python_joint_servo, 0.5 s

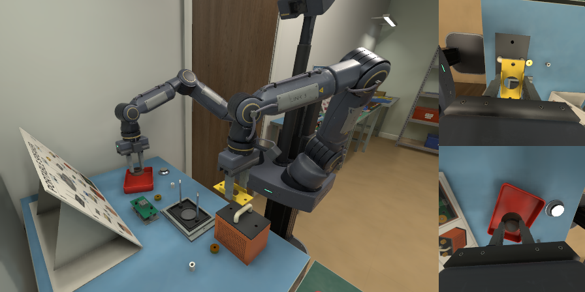R joints 31 44 32 71 -38 72 -83, 559 -334 72, 0 11 -99, -100 1 0, 31. L joints -12 30 10 87 -25 73 -61, 486 118 171, 0 0 -100, 100 -1 0, 46. Torso joints 446. Base. Camera 859 395 499, -67 -63 -40, -70 71 6
right.servo_j([0.535, 0.763, 0.562, 1.237, -0.655, 1.262, -1.457])
right.gripper.move(0.031)
left.servo_j([-0.208, 0.518, 0.177, 1.510, -0.432, 1.274, -1.057])
left.gripper.move(0.046)
torso.move(0.446)
base.move(0.000, 0.000, 0.000)

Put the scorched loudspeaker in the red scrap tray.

right.servo_j([0.543, 0.797, 0.543, 1.261, -0.672, 1.204, -1.450])
right.gripper.move(0.026)
left.gripper.move(0.042)
